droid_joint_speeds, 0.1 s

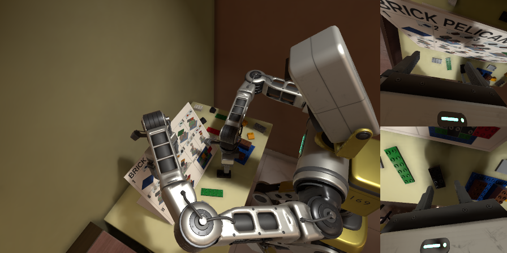R joints 92 10 -99 105 -90 82 73, 344 29 66, 0 0 -100, 37 -93 0, 51. L joints 111 39 -97 80 -75 99 -138, 503 220 240, 0 0 -100, 0 -100 0, 110. Torso joints 299. Base. Camera 194 496 851, 38 -56 -73, -87 -49 -8

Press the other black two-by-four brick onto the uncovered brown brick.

[-0.05, -0.22, -0.05, -0.24, 0.01, 0.04, -0.17, 0.53, 0.00, 0.01, 0.00, 0.00, 0.00, 0.00, 0.00, 0.00, 0.000, 0.000, 0.000, 0.00]
